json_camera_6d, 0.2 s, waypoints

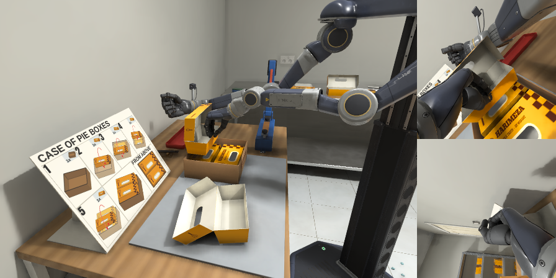R -162 -155 934, -15 -12 -98, -97 22 12, 0, tips 35 65 102, 20 42 64, 6 40 64, -10 37 59, -22 37 55. L 22 -21 979, -24 85 48, 81 45 -39, 0, tips 16 -41 123, 21 -54 125, 5 -50 125, -12 -46 121, -27 -49 110. Base. Camera 514, -2 -92 -39
{"right": {"position": [-0.162, -0.155, 0.934], "rotation": [-0.206, -0.968, 0.145, -0.967, 0.224, 0.120], "gripper": 0.000, "thumb": [0.035, 0.065, 0.102], "index": [0.020, 0.042, 0.064], "middle": [0.006, 0.040, 0.064], "ring": [-0.010, 0.037, 0.059], "little": [-0.022, 0.037, 0.055]}, "left": {"position": [0.022, -0.021, 0.979], "rotation": [0.539, -0.290, 0.791, 0.807, 0.448, -0.385], "gripper": 0.000, "thumb": [0.016, -0.041, 0.123], "index": [0.021, -0.054, 0.125], "middle": [0.005, -0.050, 0.125], "ring": [-0.012, -0.046, 0.121], "little": [-0.027, -0.049, 0.110]}, "base": [0.000, 0.000, 0.000]}

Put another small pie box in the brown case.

{"right": {"position": [-0.162, -0.155, 0.934], "rotation": [-0.205, -0.968, 0.143, -0.967, 0.223, 0.121], "gripper": 0.000, "thumb": [0.035, 0.065, 0.102], "index": [0.020, 0.042, 0.064], "middle": [0.006, 0.040, 0.064], "ring": [-0.010, 0.037, 0.058], "little": [-0.022, 0.037, 0.055]}, "left": {"position": [0.021, -0.021, 0.978], "rotation": [0.539, -0.290, 0.791, 0.807, 0.448, -0.386], "gripper": 0.000, "thumb": [0.013, -0.071, 0.107], "index": [0.019, -0.032, 0.114], "middle": [0.005, -0.040, 0.119], "ring": [-0.012, -0.043, 0.120], "little": [-0.027, -0.049, 0.110]}, "base": [0.000, 0.000, 0.000]}
